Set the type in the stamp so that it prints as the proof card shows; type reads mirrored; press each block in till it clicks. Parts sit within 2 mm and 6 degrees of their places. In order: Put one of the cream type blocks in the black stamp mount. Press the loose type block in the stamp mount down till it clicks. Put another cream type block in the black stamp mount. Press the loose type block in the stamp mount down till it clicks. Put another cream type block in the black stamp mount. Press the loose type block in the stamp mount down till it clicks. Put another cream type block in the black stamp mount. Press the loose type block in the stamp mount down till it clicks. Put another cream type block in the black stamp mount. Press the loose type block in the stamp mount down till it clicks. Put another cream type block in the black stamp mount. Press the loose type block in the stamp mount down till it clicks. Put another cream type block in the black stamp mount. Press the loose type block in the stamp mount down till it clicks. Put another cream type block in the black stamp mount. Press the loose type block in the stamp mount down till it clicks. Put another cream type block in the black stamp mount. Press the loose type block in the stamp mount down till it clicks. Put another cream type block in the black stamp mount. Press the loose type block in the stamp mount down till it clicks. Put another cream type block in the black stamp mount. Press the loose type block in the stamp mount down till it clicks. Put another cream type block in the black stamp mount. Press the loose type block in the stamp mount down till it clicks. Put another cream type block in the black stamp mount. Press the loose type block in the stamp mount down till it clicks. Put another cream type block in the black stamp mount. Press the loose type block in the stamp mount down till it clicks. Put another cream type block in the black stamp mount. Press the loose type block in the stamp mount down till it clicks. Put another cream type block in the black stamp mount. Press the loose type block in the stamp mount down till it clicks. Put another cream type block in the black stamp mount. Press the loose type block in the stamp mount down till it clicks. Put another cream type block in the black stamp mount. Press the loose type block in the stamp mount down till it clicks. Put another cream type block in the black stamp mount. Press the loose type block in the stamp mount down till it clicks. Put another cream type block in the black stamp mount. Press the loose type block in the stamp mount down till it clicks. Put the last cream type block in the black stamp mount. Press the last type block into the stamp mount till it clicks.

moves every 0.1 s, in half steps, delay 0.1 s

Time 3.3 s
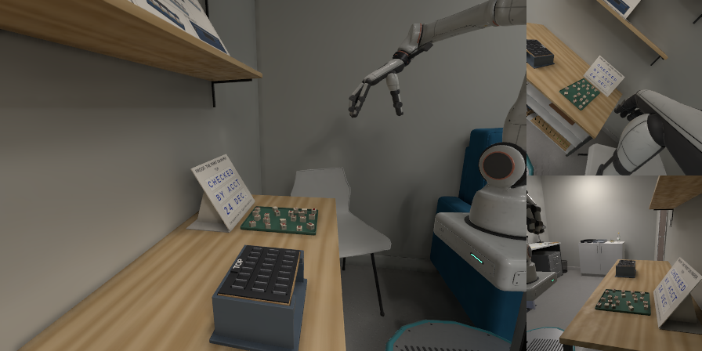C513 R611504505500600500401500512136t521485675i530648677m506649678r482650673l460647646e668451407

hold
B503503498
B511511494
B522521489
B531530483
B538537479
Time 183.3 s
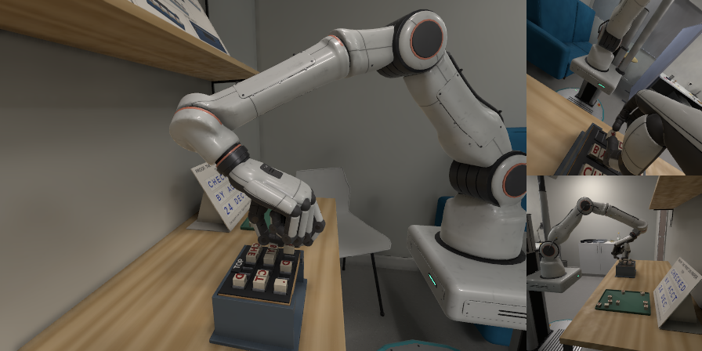C513 R512566367510599506597492476004t525548655i525583658m509564589r486561580l469559572e568475383

R502510501
R502506501
R502506501
hold
hold
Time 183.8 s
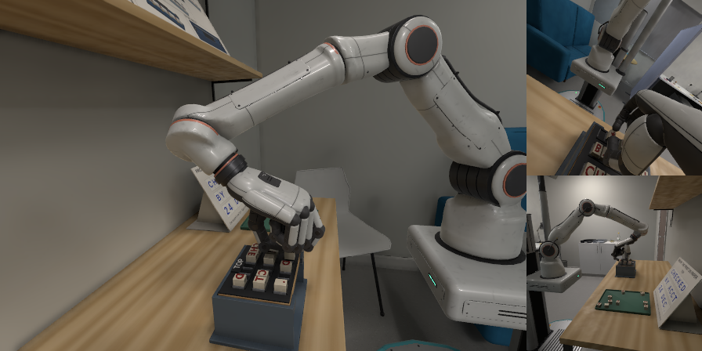C513 R512569367512599507596490476004t525548655i525583658m509564589r486561580l469559572e567476382

hold
R502500501
R502502501
R502504501
R502506501
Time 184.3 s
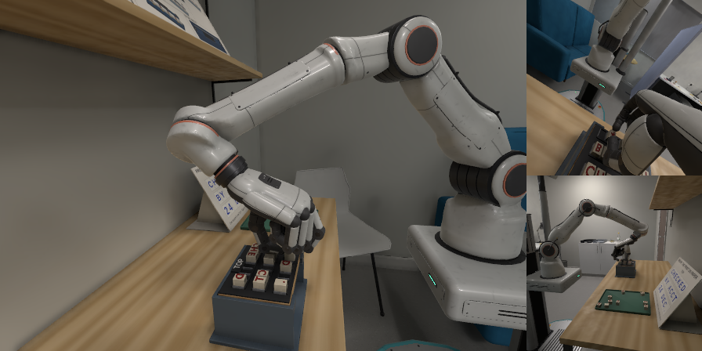C513 R512569367512599507596490475004t525548655i525583657m509564589r486561580l469559572e567476382

R502508501
R502510501
hold
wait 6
R502504501
R502498501
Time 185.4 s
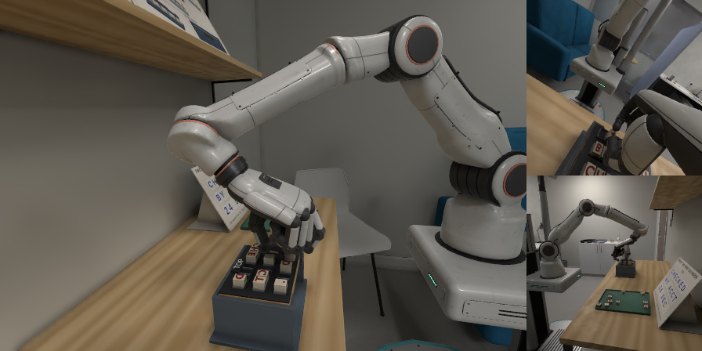C513 R512569367511599507596491475004t525548655i525583657m509564589r486561580l469559572e567475382

R501496502
R501492502
R502486501
R504482501
R502484501
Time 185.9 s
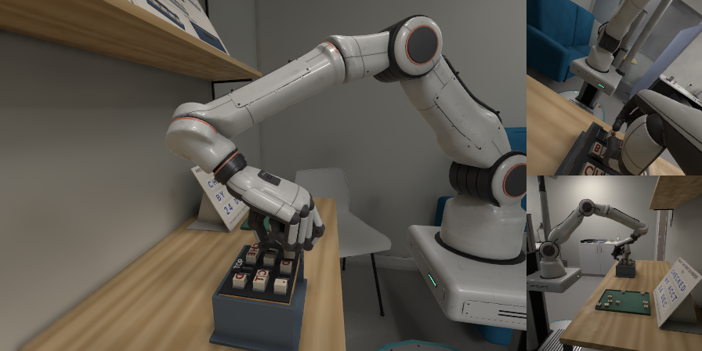C513 R512567367512599506596490476004t525548655i525583657m509564589r486561580l469559572e568475382

R502488501
R502492501
hold
hold
hold
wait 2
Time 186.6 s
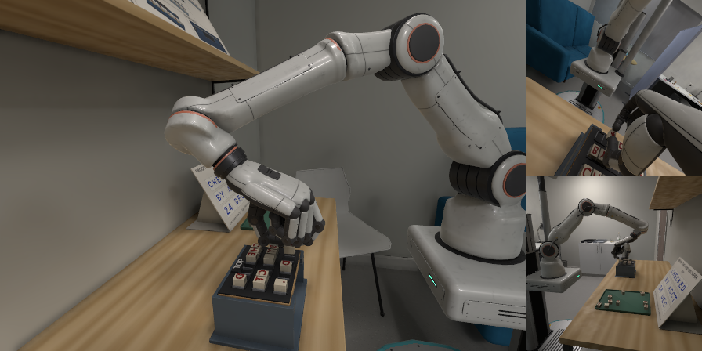C513 R512565367512599507596490476004t525548655i525583657m509564589r486561580l469559572e568475382

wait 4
R501504504502498501500
R501508504503498503500
R502510501
R502510501501500502500
R502508501
R502506501
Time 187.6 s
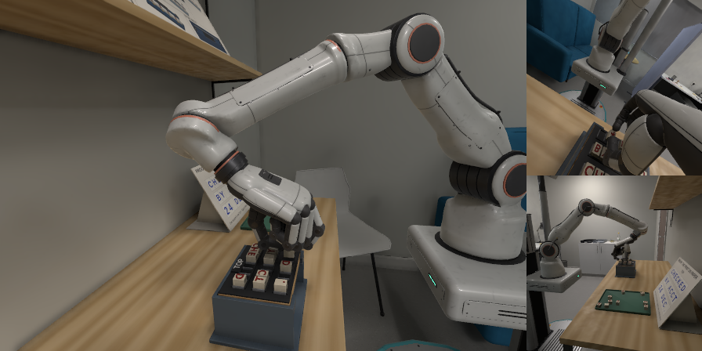C513 R512568367510599509597492476004t525548655i525583657m509564589r486561580l469559572e568475382

R502502501
hold
hold
R502500499
R500502500
R501504502
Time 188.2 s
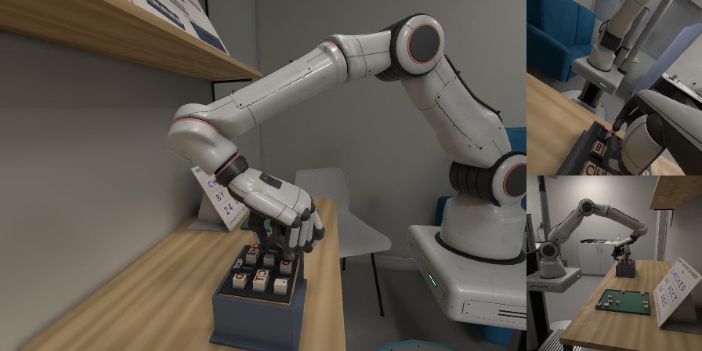C513 R512569367510599508597492476004t525548655i525583657m509564589r486561580l469559572e567475382

R502506501
R502508501
R502508501
hold
hold
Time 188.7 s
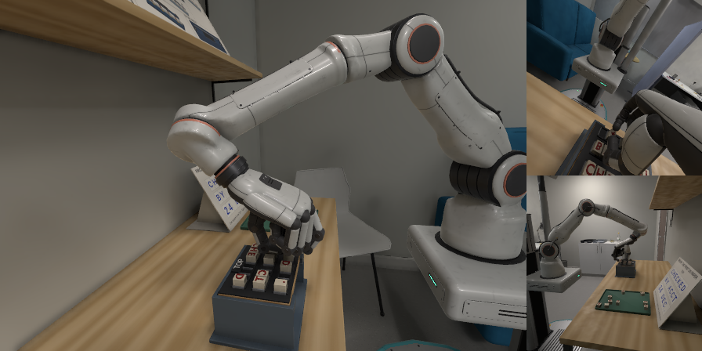C513 R511569367509599509597493476004t525549654i525584658m509564589r486561580l469559572e568475382

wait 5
R502502501
R502498501
R502496501
R502492501
R502484501
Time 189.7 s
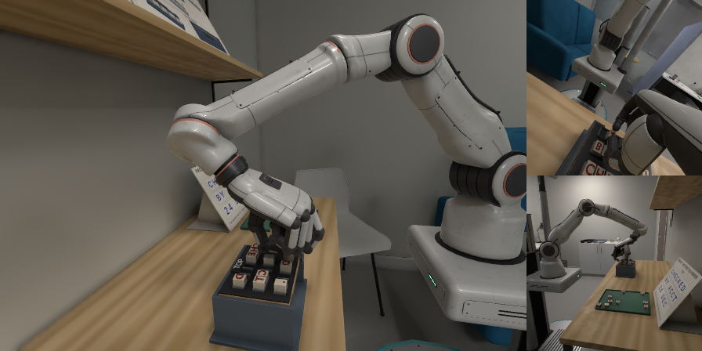C513 R511569367510599508597492476004t525548655i525583658m509564589r486561580l469559572e568475382

R502480501
R502482501
R502488501
hold
hold
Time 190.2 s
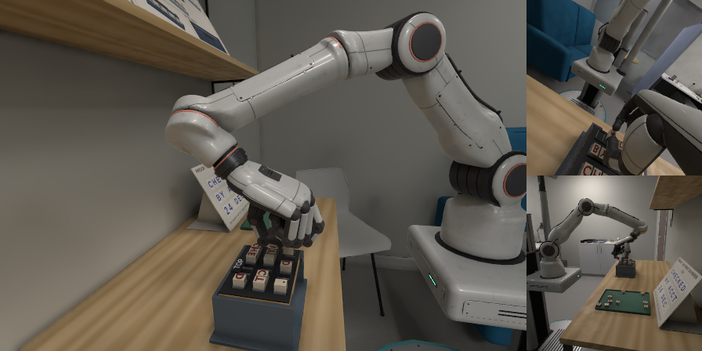C513 R511565367510599508597492476004t525548655i525583658m509564589r486561580l469559572e568474382

hold
hold
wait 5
R504504501502500501500t500508497i502492495
R506510500505500503500
R504510501
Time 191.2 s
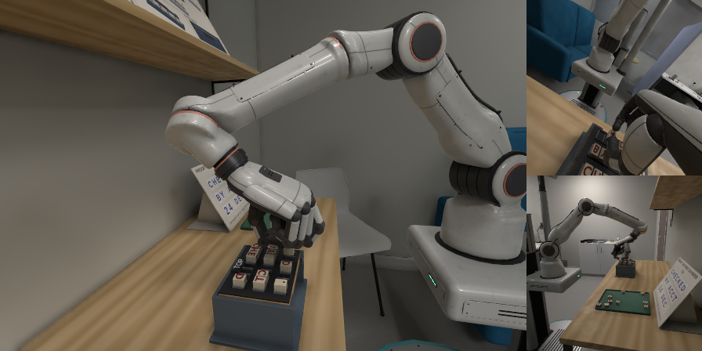C513 R512567367509599510597493476004t525548655i526583657m509564589r486561580l469559572e569474382

R502508501
R503508503500500500500
R502506501
R502502501
R502500501
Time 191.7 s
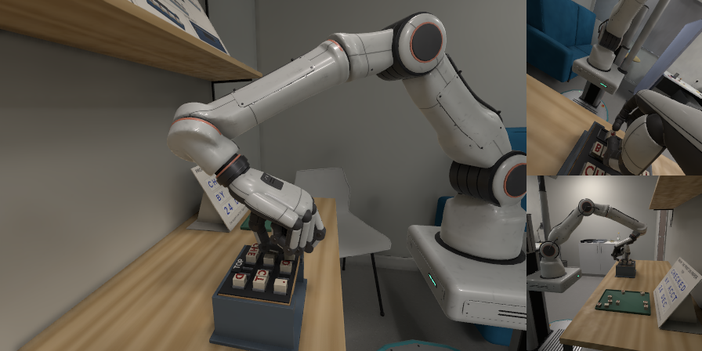C513 R512569367509599511597494476004t525548655i526583657m509564589r486561580l469559572e568475381

hold
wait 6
R502500501
R502502499
R502504499
R502506501
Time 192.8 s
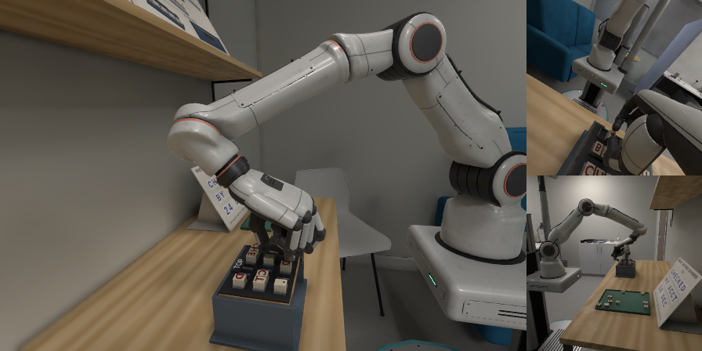C513 R512569367509599511597494476004t525548655i526583656m509564589r486561580l469559572e568475381

R502508501
R502510501
hold
Rt501508496i501493498
hold
hold
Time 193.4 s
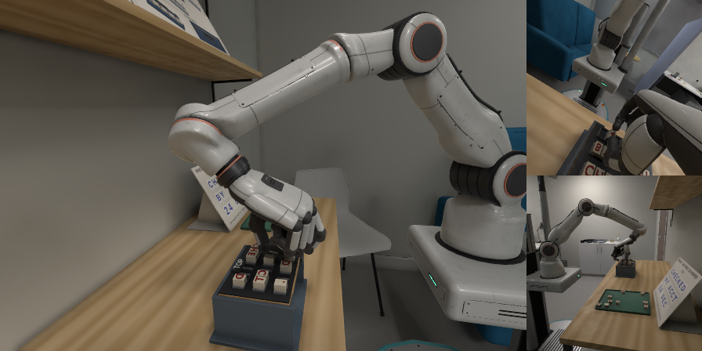C513 R512569367509599511597494476004t525548654i526583656m509564589r486561580l469559572e568475381

R503504503
R503502503
hold
hold
R501504502
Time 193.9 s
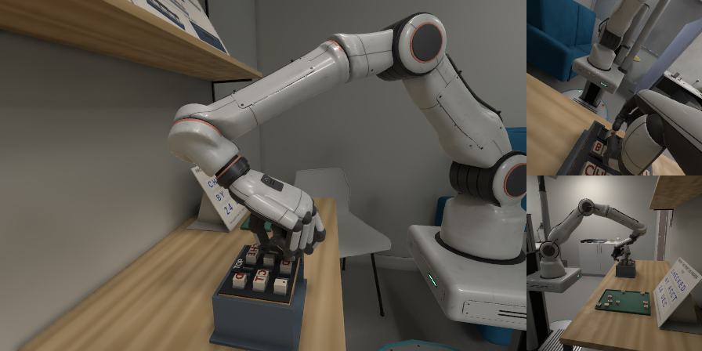C513 R512569367509599511597494476004t525548654i526583657m509564589r486561580l469559572e568475381

hold
R502506501
R502508501
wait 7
R501504504
R501500504
